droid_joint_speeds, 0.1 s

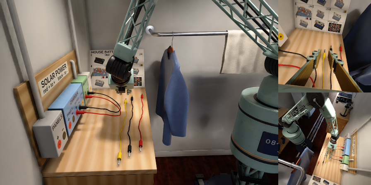R joints 72 46 110 109 -53 -30, 17 -773 103, -71 -24 -66, -31 95 0, 31. Torso joints 195. Base. Camera 936 -405 541, -87 -26 -41, -28 96 -2

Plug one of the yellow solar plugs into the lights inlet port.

[0.02, 0.12, -0.02, -0.05, 0.03, 0.09, 0.83, 0.000, 0.000, 0.000, 0.00]
